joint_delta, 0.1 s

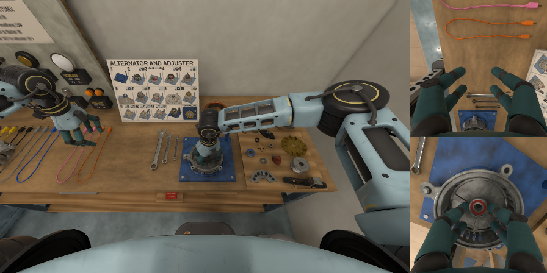R joints 91 17 -111 101 -96 68 -33, 404 -7 41, 3 2 -100, 47 -88 0, 28, tips 20 -22 136, 19 21 133, -19 30 131, -19 -30 131. L joints 104 83 -104 106 -89 89 23, 425 416 158, 0 0 -100, 100 1 0, 44, tips 19 30 131, 19 -30 131, -19 -30 131, -19 30 131. Torso joints 741. Base. Head 0 54. Camera 126 2 578, 58 0 -81, 0 -100 0

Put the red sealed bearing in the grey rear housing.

R512511486531499492518485t500502500i500498500m500500500r500500500 L526499471500502496500500i500500500m500500500r500500500 B500500500 E500500
